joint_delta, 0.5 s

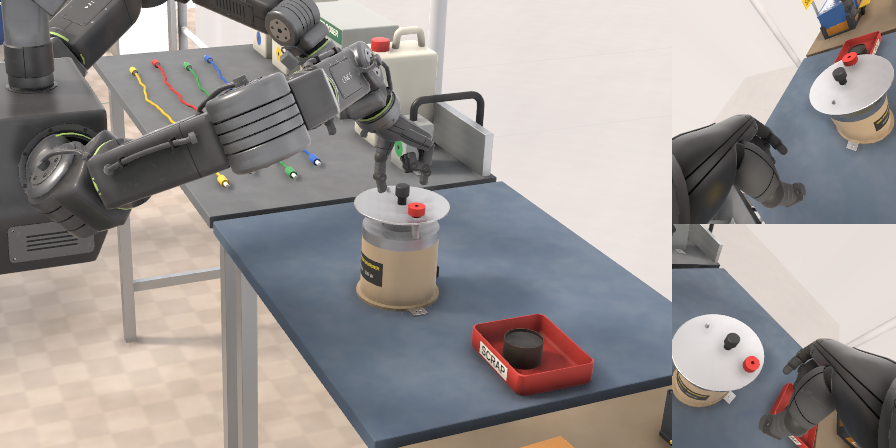R joints 135 49 -124 112 85 -59 58, 536 -191 232, 1 1 -100, 100 8 1, 37, tips 12 5 104, 12 73 105, 5 36 61, -9 34 53, -18 33 48. L joints 126 34 -120 99 98 -46 35, 564 80 215, 0 0 -100, -87 50 0, 25, tips 13 -13 104, 13 -65 105, 6 -36 62, -9 -34 55, -18 -33 50. Torso joints 679. Base. Camera -124 -1529 836, 35 84 -41, 93 -37 2

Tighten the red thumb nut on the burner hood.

R573603482582513445474499t501500501i500500500m500500501r500500502l500500502 L499499500498500500499499t500499500i500501500m500500500r500500500l500500500 B500500500
